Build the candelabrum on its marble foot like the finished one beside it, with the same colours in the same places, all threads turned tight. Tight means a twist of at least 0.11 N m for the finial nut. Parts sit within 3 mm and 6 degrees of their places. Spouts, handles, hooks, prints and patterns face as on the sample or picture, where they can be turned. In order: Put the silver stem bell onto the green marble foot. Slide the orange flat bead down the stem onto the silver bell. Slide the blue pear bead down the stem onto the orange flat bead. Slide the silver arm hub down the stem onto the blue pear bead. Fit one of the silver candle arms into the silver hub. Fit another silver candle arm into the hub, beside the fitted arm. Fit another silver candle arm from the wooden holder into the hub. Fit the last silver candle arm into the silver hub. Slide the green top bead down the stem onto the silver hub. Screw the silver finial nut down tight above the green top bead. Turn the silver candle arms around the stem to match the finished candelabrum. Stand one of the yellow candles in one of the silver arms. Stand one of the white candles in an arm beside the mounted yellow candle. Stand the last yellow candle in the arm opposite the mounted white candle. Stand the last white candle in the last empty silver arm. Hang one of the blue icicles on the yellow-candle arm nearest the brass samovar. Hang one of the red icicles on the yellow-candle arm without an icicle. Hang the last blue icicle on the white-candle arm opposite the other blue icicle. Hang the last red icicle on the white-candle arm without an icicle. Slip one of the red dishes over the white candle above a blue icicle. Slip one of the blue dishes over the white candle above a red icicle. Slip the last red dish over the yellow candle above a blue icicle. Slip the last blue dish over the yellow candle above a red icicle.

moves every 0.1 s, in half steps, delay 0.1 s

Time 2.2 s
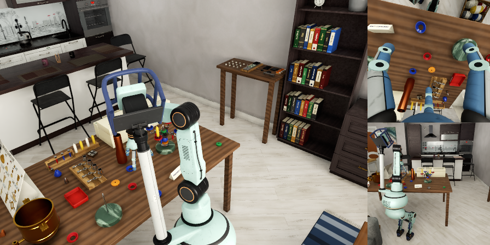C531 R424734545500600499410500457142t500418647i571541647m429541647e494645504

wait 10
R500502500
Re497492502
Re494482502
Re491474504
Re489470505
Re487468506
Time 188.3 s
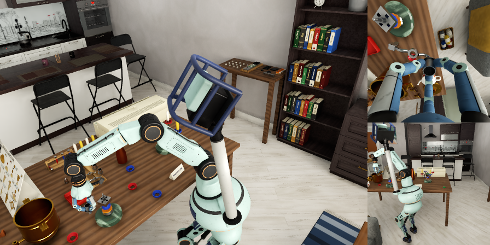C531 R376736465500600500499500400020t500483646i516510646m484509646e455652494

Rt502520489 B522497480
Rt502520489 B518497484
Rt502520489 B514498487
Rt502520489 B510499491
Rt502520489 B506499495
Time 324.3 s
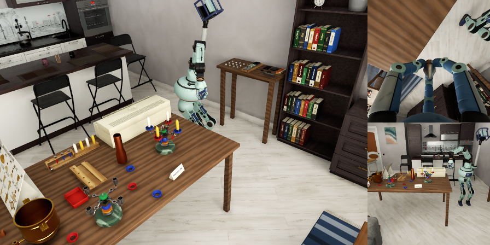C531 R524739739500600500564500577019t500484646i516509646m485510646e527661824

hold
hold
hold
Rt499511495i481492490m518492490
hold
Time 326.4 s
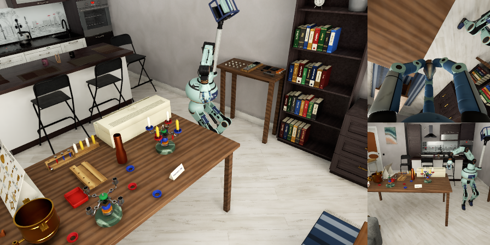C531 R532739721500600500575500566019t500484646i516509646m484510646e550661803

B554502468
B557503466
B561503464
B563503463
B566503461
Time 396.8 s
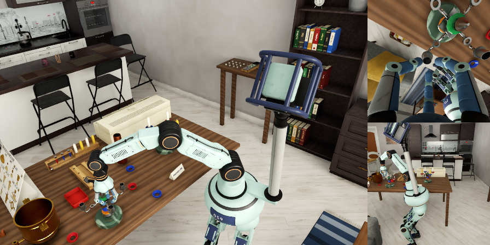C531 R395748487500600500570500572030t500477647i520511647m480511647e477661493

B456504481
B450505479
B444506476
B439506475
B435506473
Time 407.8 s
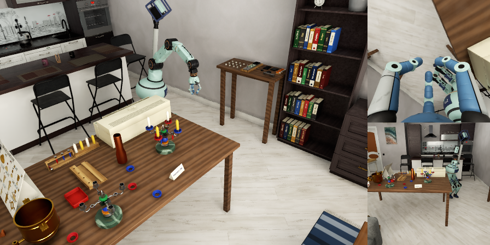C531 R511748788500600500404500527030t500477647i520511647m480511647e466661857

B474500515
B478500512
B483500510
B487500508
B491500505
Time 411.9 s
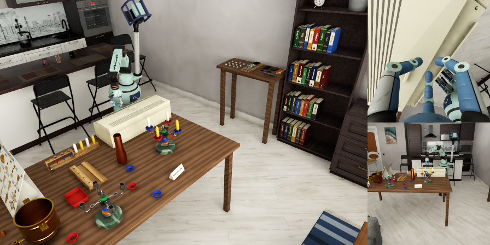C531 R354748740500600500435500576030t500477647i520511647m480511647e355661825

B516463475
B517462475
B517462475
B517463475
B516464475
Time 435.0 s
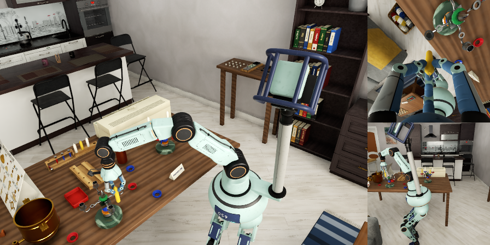C531 R405731483500600500541500591014t500487646i513508646m486508646e491653495

B517495496
Ri483492491m517492491 B510497497
B504499498
hold
hold
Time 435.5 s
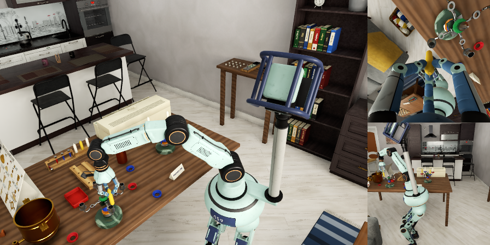C531 R400731481501600500542500591014t500487646i513508646m486508646e484653490

hold
hold
R495508508
R491512515
R493510514
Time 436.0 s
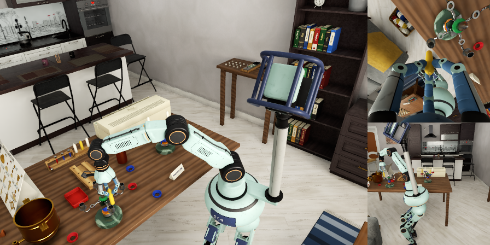C531 R400732482500600500542500591014t500487646i513508646m486508646e484654490

hold
hold
hold
R491510494505500504500t500516491i476488485m524488485
R486520490508500505500t500518489i474486482m526487482
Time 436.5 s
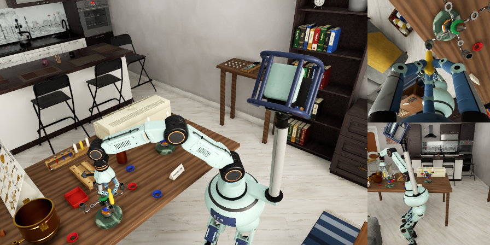C531 R399733483500600500542500591014t500487646i513508646m486508646e483654491

R487526491508500505500
R492524495
R496522498m526486482
R498520501
R498520501
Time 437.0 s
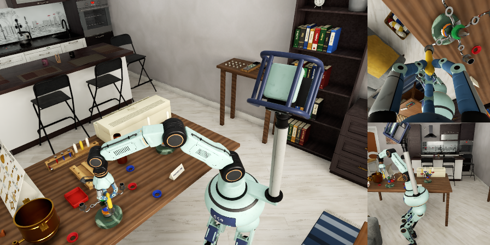C531 R396739481497600505542497591013t500488646i513508646m487509646e481657489

R498522501
R499524503
R498524501
R498522501
R500522500
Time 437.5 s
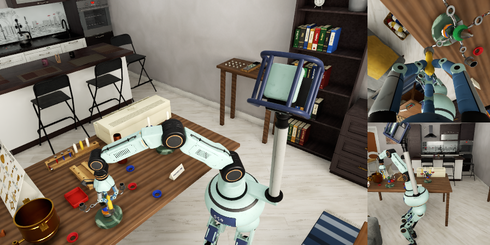C531 R396743482497600505542497591013t500488645i513508646m487509646e480658489

R500522500
R498522501
hold
hold
R500512500
hold
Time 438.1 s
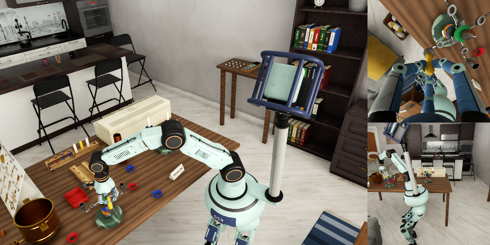C531 R396746482497600505542497591013t500488645i513508646m487508645e480659489

hold
R500514500
R500518500
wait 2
R500506500t500519489i475485482m524485483
R500496500t500514492i481489488m519489488
R500496500t500505498i493496497m507496497
Rt500499500i501501500m500501500
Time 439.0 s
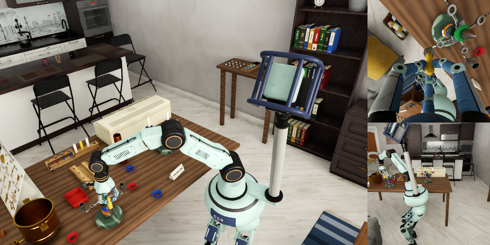C531 R396745482497600505542497591013t500487645i513508646m487508645e480658489

R500498500t500497500i502502500m498502500
Ri502501499
Rm499501499
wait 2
Rt500498500i500500501m500499501
Rt500497501i501501501m499500501
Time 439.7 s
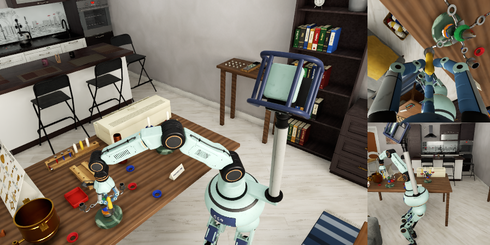C531 R396745482497600505542497591020t500484646i516509645m484510645e480658489

Rt500497501
Rt500498501
Rt500498500m499500500
R500496500
R500482500
R499462503
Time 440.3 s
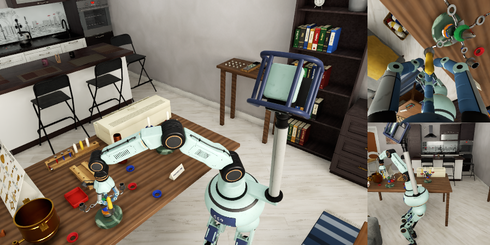C531 R396744482497600505542497591024t500480646i517510646m483510646e480658489

R498440516
R496426531t500498500i503501500m497501500
R492438555499498498500
R488462577496498498500t500498500
R485490584495498496500
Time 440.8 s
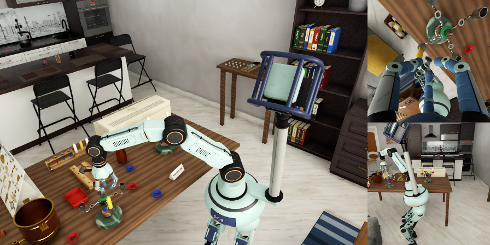C531 R394729490498600504541498591028t500478646i519511646m481511646e482655492

R486506578495498496500
R492512558496498498500
R496510538
R497506518500498500500
hold
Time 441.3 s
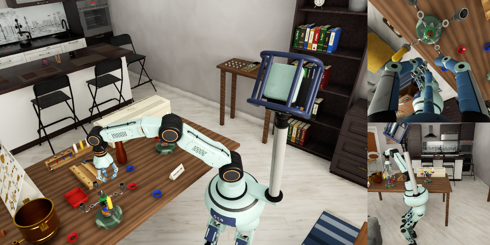C531 R392730506500600500540500592030t500477646i520511646m480511646e478658501

hold
hold
B498501500
B494502502
B488503503
B482505505
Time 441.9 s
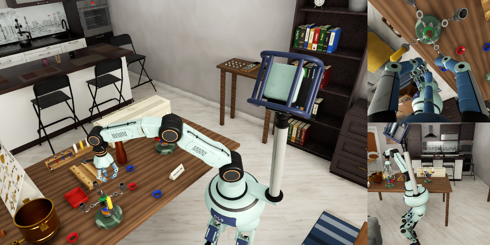C531 R392730506500600500539500592030t500477646i520511646m480511646e478658502

B476507507
B470509508
B465510510
B460511511
B455513513
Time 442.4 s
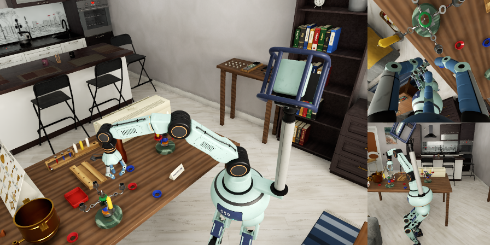C531 R403730512500600500536500593030t500477646i520511646m480511646e489659510

B450514514
B446515515
B443516516
B438518517
B435518518
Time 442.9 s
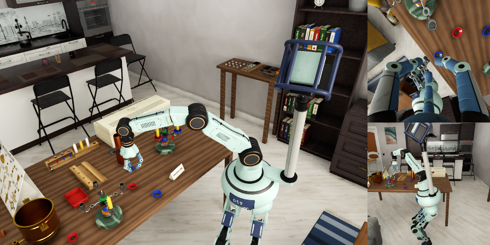C531 R423730524500600500531500595030t500477646i520511646m480511646e510659526

B434518518
B432519519
B430520520
B430519520
B429519520
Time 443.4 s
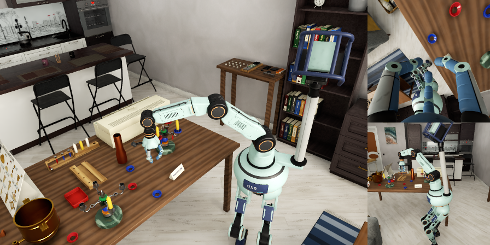C531 R450730542500600500525500597030t500477646i520511646m480511646e535659550

B429520520
B431520519
B433519518
B434518518
B437517518
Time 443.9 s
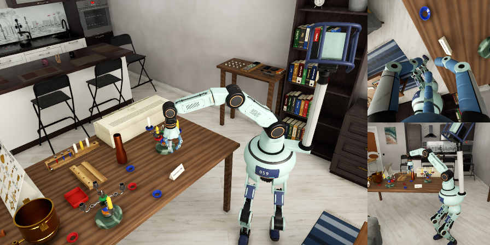C531 R476730562500600500517500598030t500477646i520511646m480511646e561658576

B439517517
B442516516
B447515515
B451514514
B457513512
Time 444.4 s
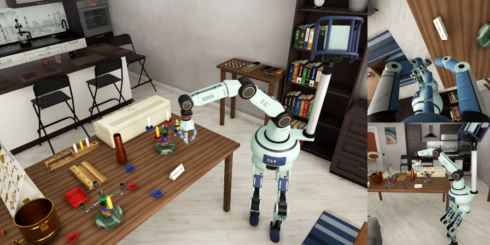C531 R496730581500600500511500599030t500477646i520511646m480511646e580658600

B461511511
B466509510
B471508508
B477507506
B484505505
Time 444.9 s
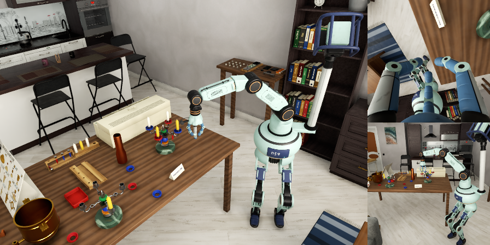C531 R509730593500600500507500600030t500477646i520511646m480511646e592658616

B490503503
hold
hold
hold
hold
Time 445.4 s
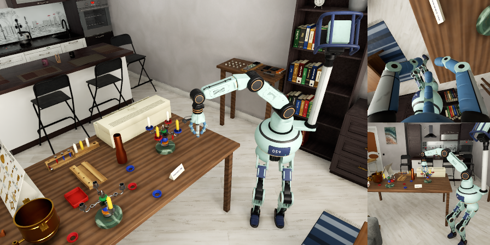C531 R512730596500600500506500600030t500477646i520511646m480511646e595658620

hold
hold
B498500501
B495500503
B491499506
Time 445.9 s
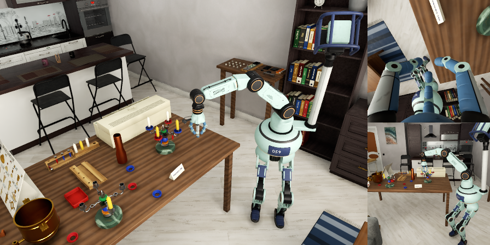C531 R512730596500600500506500600030t500477646i520511646m480511646e595658620

B486499508
B482498510
B477498513
B473498516
B470497518
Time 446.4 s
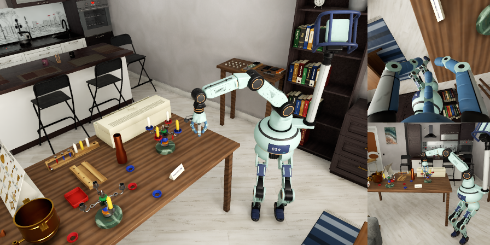C531 R514730599500600500503500600030t500477646i520511646m480511646e596658626

B466496520
B463496521
B459496524
B455496526
B452495528
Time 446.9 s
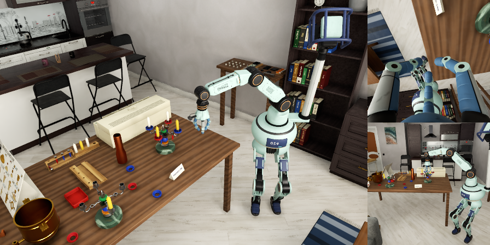C531 R521730608500600500494500600030t500477646i520511646m480511646e600659644

B449495530
B447494531
B443494533
B441494534
B438493537
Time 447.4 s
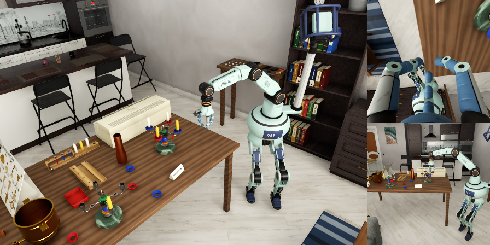C531 R527730620500600500484500599030t500477646i520511646m480511646e602658662

B436492538
B433492539
B432493539
B430492541
B429492542
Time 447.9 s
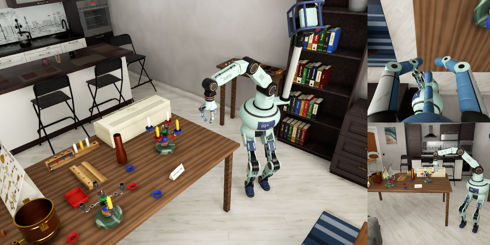C531 R534730639500600500468500595030t500477646i520511646m480511646e602659696

B428491543
B426491543
B426491543
B425491544
B425491544
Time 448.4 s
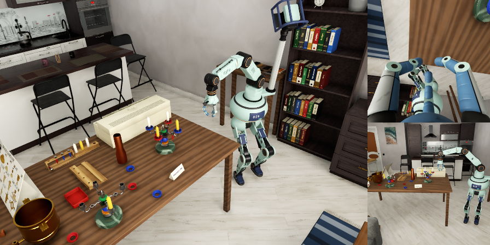C531 R538730658500600500455500589030t500477646i520511646m480511646e597658720

B425492544
B425491544
B425491544
B426491544
B426491543
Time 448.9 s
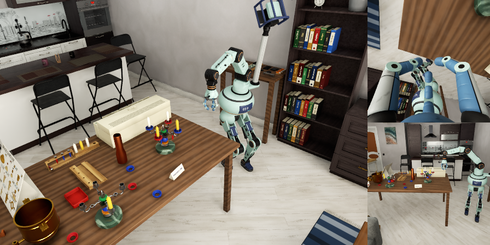C531 R540730679500600500440500580030t500477646i520511646m480511646e588658750

B427492542
B429492542
B430492542
B433492539
B433492539
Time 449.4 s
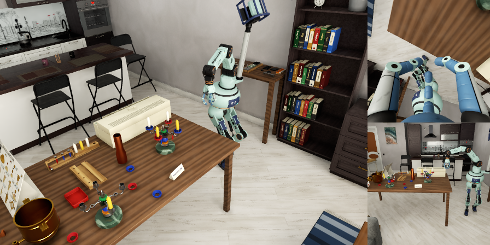C531 R537730699500600500428500570030t500477646i520511646m480511646e573658777

B435493538
B438493536
B442494534
B443494534
B447494531
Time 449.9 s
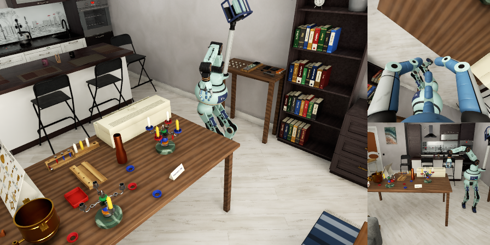C531 R533730716500600500419500559030t500477646i520511646m480511646e557658799

B449495529
B453495528
B456496526
B459496524
B462496522
